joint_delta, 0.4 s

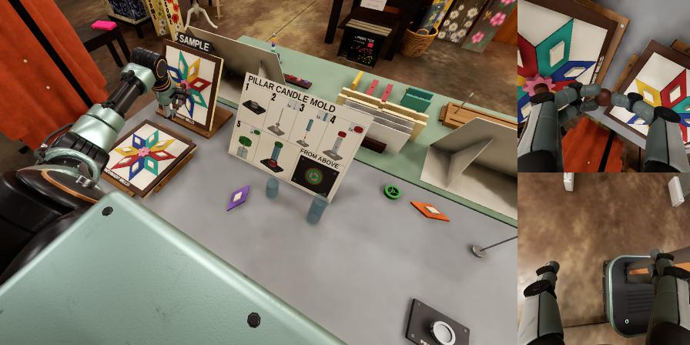R joints -41 15 72 25 -70 -107, -109 -312 631, -60 16 -78, -2 98 22, 126, tips 0 -75 146, 12 74 147, -12 74 147. L joints 18 55 74 43 -78 8, 528 649 995, 29 23 -93, -88 -31 -36, 12, tips 0 17 129, 12 -12 130, -12 -14 130. Torso joints 802. Base. Head 32 55. Camera 114 39 1553, 49 30 -82, 53 -85 0

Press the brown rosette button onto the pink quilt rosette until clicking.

R500500500500500500500i500500500m500500500 L276685511746582555488t500493497i500508496m500510494 B500500500
